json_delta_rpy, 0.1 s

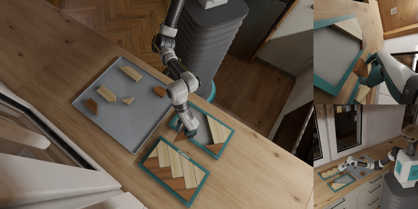R 558 -432 67, 30 -40 -87, 81 58 2, 29, tips 15 17 124, 15 77 125, 6 45 63, -10 42 56, -22 42 51. Base. Camera 702 -619 851, -38 15 -91, 38 92 -1

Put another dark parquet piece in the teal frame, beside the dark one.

{"arm": {"position": {"x": 6.0, "y": 7.1, "z": -0.1}, "rotation": {"roll": 0.0, "pitch": 0.0, "yaw": -4.4}, "grip": 0.14}}
